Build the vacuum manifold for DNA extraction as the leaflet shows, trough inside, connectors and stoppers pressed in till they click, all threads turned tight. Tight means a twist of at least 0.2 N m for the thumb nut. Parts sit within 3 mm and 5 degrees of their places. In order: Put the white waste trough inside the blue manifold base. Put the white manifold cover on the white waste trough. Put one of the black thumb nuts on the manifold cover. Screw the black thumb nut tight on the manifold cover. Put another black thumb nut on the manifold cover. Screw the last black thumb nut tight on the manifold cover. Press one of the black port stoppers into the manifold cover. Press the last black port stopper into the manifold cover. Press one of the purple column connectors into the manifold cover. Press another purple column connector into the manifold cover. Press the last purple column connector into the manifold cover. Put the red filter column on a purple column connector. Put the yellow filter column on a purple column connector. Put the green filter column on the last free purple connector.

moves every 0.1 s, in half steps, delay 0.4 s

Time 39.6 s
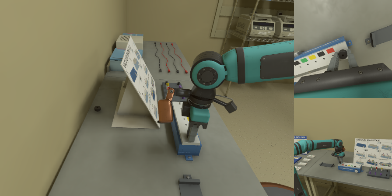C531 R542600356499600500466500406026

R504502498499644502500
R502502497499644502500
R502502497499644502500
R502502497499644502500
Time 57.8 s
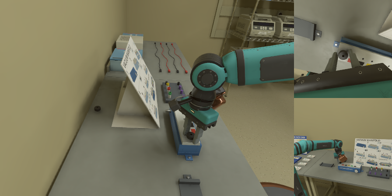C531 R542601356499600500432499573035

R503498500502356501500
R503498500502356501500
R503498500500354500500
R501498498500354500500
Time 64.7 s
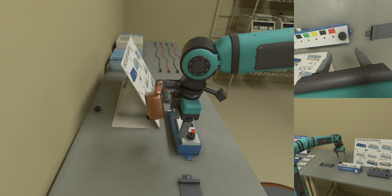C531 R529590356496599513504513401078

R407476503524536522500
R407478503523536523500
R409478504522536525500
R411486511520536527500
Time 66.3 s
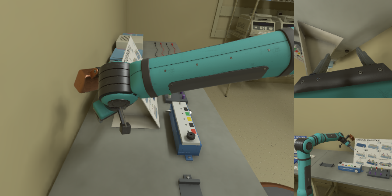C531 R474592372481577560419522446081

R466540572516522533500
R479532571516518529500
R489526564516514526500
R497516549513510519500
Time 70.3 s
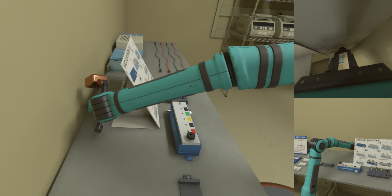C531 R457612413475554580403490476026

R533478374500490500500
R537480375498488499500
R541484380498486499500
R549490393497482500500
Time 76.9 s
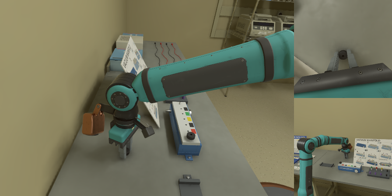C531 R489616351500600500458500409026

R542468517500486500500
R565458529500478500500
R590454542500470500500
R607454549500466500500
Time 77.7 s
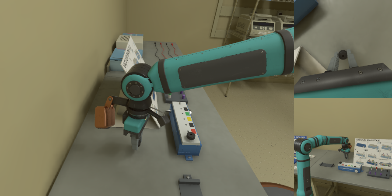C531 R500610356499600500471500404026

R595458584501458498500
R580458598501460498500
R568456612501460498500
R559456620501460498500
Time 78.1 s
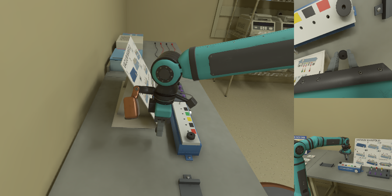C531 R519603366499600500493500400026

R555458623501458498500
R552462620501460498500
R546478608501464498500
R539496591501470498500
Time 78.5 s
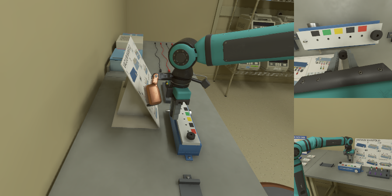C531 R532596382499600500516500401026

R527518563503480500500
R516530536503488500500
R508530516
R504522505
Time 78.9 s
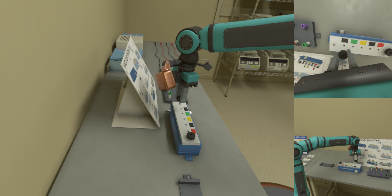C531 R540592403500600499540500408026

R502512501
hold
hold
hold
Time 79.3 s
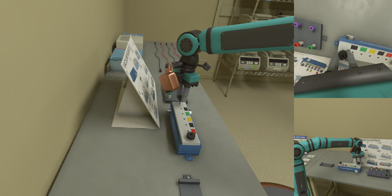C531 R542596408500600500544500410026

hold
R501500498
R501502498497500500500
R501510498
R501518498
R501516498
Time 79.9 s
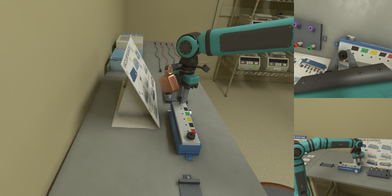C531 R542597408500600501544501410026

hold
hold
hold
R501502498500544500500
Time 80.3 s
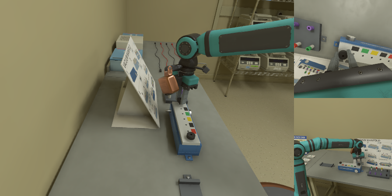C531 R542600408500600499544499410026

R501502498500590500500
R501502498500624500500
R501502498500638500500
R501502498500642500500
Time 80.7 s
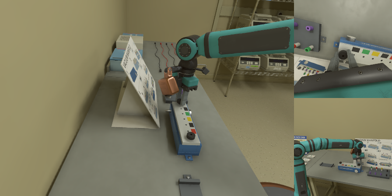C531 R542600408500600500540500408026

R501502498500642500500
R501502498500642500500
R501502498500642500500
R503502500500642500500
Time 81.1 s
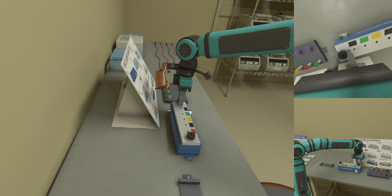C531 R542600408500600500479500402026

R503502500500644500500
R503502500500644500500
R503502500500644500500
R503502500500642500500
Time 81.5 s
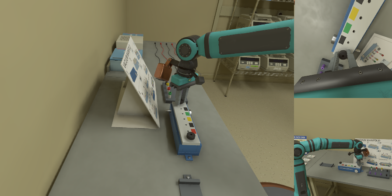C531 R542600408500600500410500456026

R504502501500642500500
R504502501498642499500
R504502501498642499500
R504502501498644499500
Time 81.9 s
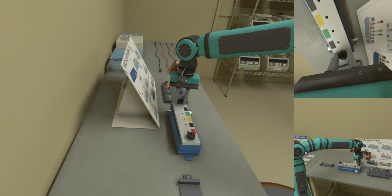C531 R542600407500600500403500526026

R506502499498644499500
R506502499498644499500
R506502499498634499500
R506502499498598499500
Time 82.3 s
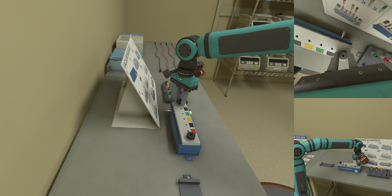C531 R542600408499600500451500587026

hold
hold
hold
hold
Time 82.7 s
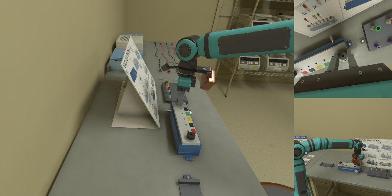C531 R542600408499600500527500596026

hold
R501498498500500500500
hold
hold
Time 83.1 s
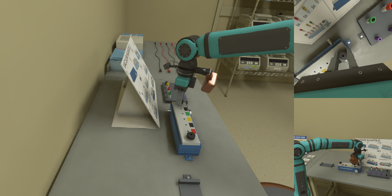C531 R542600408500600500541500591026

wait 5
R501498498500500500510
hold
hold
hold
R504496498500490500500
R504498498500450500500
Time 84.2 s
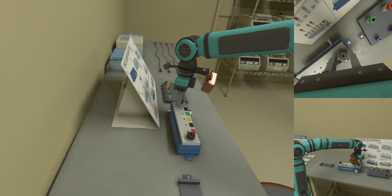C531 R541600408500600500541500591036

R504500498500408500500
R504502498500376500500
R504500498500362500500
R502498497500356500500
R501498498500354500500
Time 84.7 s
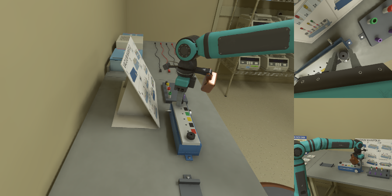C531 R542600408500600500534500594036

R501498498502354501500
R503498500502354501500
R504496498502356501500
R504496498502356501500
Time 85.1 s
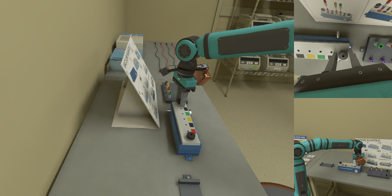C531 R542601408500600499453501588036

R501496498499356502500
R501496498499354502500
R503498500499354502500
R503498500502354501500
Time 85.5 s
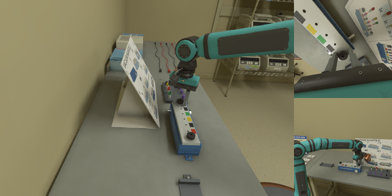C531 R542601408500600500403500525036

R503498500502356501500
R501496498502356501500
R501496498500356500500
R503496500500354500500
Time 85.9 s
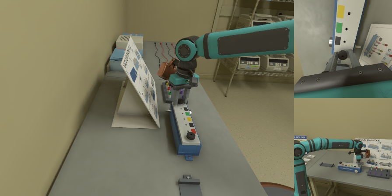C531 R542601408500600499411500454036

R503498500500354500500
R503498500499356502500
R501498498500356500500
R501498498500356500500
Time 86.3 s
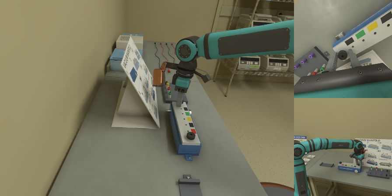C531 R542601407500600500474500404036

R501498498500354500500
R503498500500354500500
R503496500500354500500
R503496500500356500500
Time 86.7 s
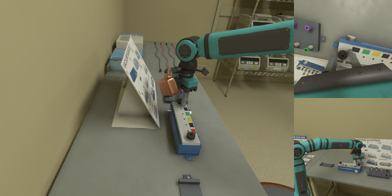C531 R542601408500600500553500415036

R501496498500356500500
R501498498500366500500
R501498498501406498500
R503498500501448498500
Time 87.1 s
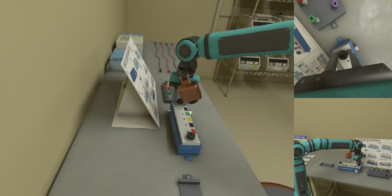C531 R542601408499600500598501482036

hold
R503496500500496500465
hold
hold
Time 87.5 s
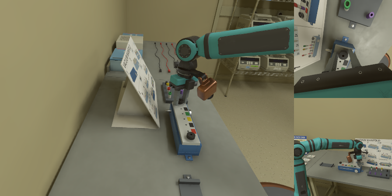C531 R542601408500600499584501554036

hold
R501496498500510500500
R501496498500550500500
R501496498500594500500
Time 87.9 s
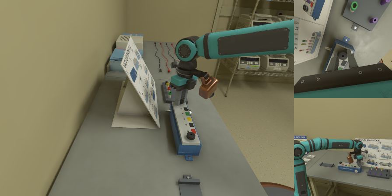C531 R542601408500600500580500561026

R501498498500626500500
R501498498500640500500
R501498498500644500500
R501498498500644500500
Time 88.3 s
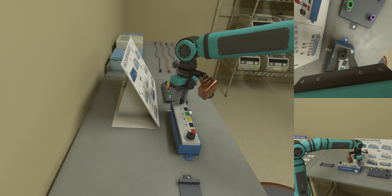C531 R542601408500600500591500541026

R501498498500644500500
R501498498500644500500
R501498498500646500500
R502498497500646500500
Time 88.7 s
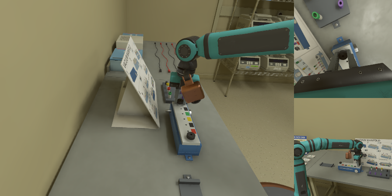C531 R542601408500600500593500463026

R502498497500646500500
R502498497500646500500
R502498497500644500500
R501498498500644500500
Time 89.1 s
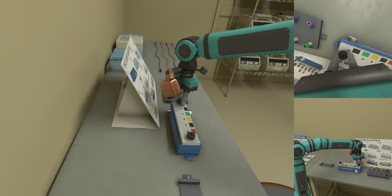C531 R542601408500600500545500411026

R501498498500644500500
R501498498500646500500
R502498497500646500500
R502498497500646500500
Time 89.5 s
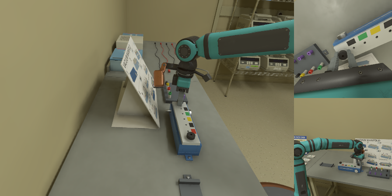C531 R542601408500600500465500406026

R502498497500646500500
R502498497500646500500
R502498497500644500500
R502498497500644500500
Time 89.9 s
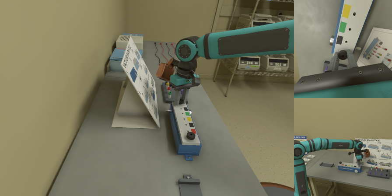C531 R542601408500600500407500463026

R502498497500644500500
R501498498500646500500
R501498498500646500500
R501498498500646500500
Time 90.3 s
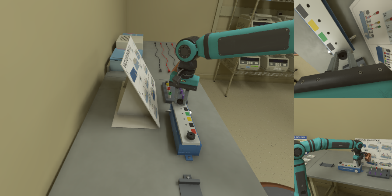C531 R542601408500600500415500552026

R501498498499646502500
R501498498499634502500
R501498498499594502500
R502498497500550500500
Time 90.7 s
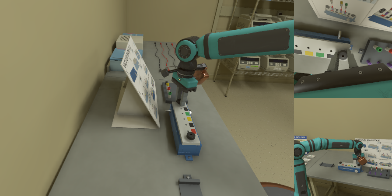C531 R542601408500600500481500598026

hold
R502498497499506502500
hold
hold
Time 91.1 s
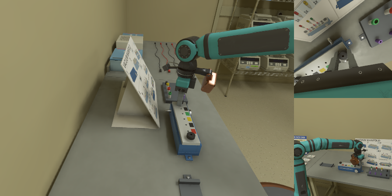C531 R542601408500600500538500593026

R503498500500500500500
hold
hold
hold
hold
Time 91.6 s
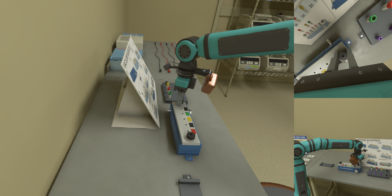C531 R542601408500600500543500590026

R501498498500500500510
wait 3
R504496498499480502500
R502496497499440502500
R502496497499402502500
R501498498500376500500
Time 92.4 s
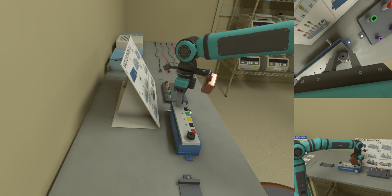C531 R542601408500600500543500590036

R501498498500362500500
R503498500502358501500
R503496500502356501500
R503496500502354501500
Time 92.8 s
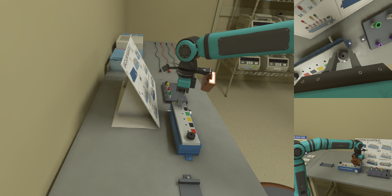C531 R542601408500600500518500598036

R501498498502354501500
R501498498502354501500
R502498497502354501500
R503496500500354500500
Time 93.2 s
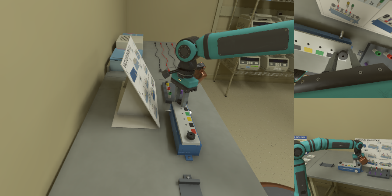C531 R542601408500600499442500582036

R503496500500356500500
R503498500499356502500
R501498498499356502500
R501496498499354502500
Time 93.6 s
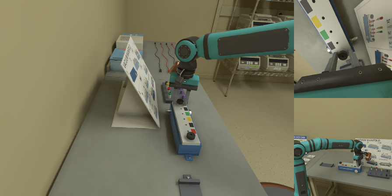C531 R542601408500600500400500502036

R501496498502354501500
R503496500502354501500
R504498498500354500500
R503498500500354500500
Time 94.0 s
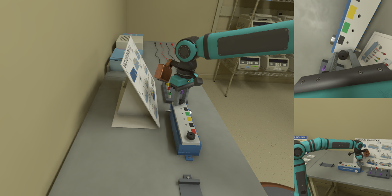C531 R542601408500600500431500428036

R503498500499356502500
R503498500499356502500
R501496498500356500500
R501498498500354500500
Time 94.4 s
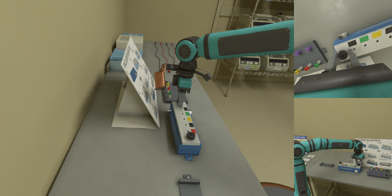C531 R542601408500600500507500400036

R501498498500354500500
R503498500500354500500
R503496500500354500500
R501496498500354500500
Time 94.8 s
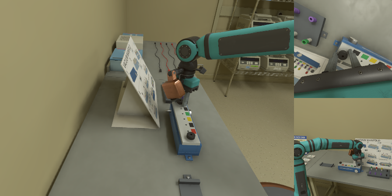C531 R542601408499600500571500430036

R501496498500368500500
R501498498500410500500
hold
hold
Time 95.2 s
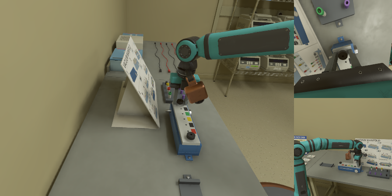C531 R542601408499600500600501506036

R503498500502496501465
hold
hold
hold
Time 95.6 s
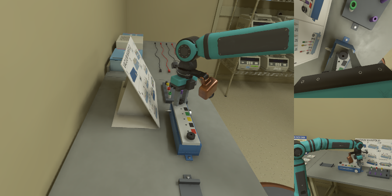C531 R542601408500600499580501560036

R501496498500514500500
R501496498500556500500
R501496498500598500500
R501496498500628500500
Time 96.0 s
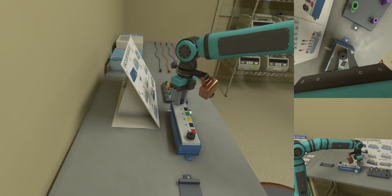C531 R542601408499600499579501561026

R501496498500640500500
R501496498498644499500
R501496498498644499500
R502496497498644499500
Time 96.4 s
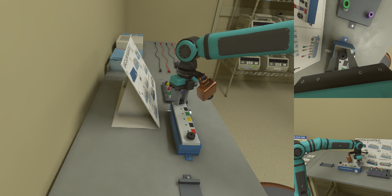C531 R542601408499600500595501531026

R502496497498644499500
R502496497498646499500
R502496497498646499500
R502496497500646500500
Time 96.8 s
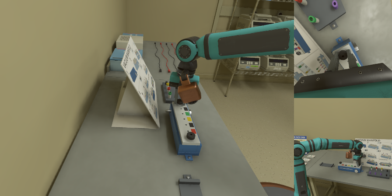C531 R542601408500600500588500453026

R502498497500644500500
R502498497500644500500
R502498497498644499500
R502498497497646500500
